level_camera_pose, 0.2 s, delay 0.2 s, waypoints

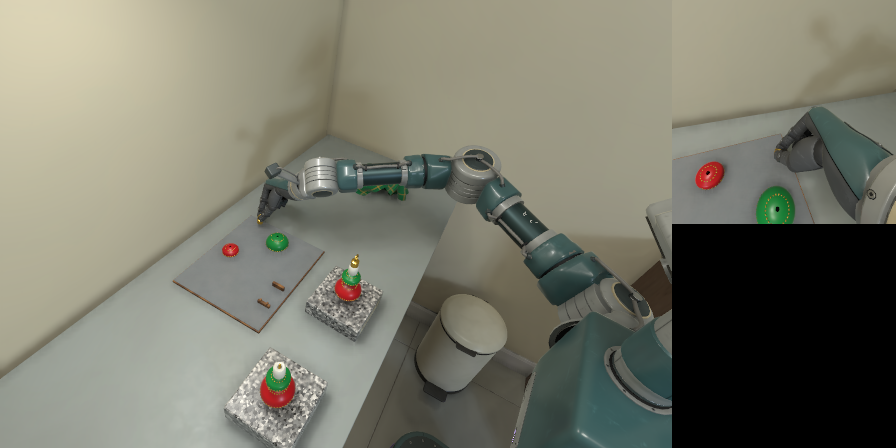R -106 599 675, -41 89 -19, -42 0 91, 0, tips 15 39 125, 17 50 125, 7 43 72, -10 40 64, -21 39 58. Camera 1429, 9 67 74, 99 -14 0
R473650419459589481458500591000t500500500i500500500m500500500r500500500l500500500

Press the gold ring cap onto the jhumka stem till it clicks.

R476633409t502509497i500497498m500500496r500500496l500500497
